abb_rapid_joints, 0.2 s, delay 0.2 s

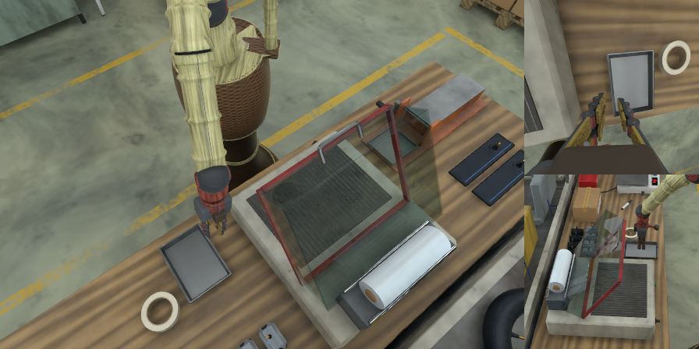R joints -14 31 29 86 -18 30 -11, 646 108 134, 12 -13 -98, 64 -75 18, 24. Torso joints 343. Camera 985 345 1084, -50 -11 -86, -15 99 -4
MoveAbsJ [-13.8,30.7,29.3,85.9,-17.9,30.3,-11.5], vmax, fine, tool0;
g_MoveTo 24.4;
Set_torso [343.1];

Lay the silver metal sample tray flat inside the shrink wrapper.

MoveAbsJ [-13.3,38.4,31.8,80.8,-23.4,25.0,-10.1], vmax, fine, tool0;
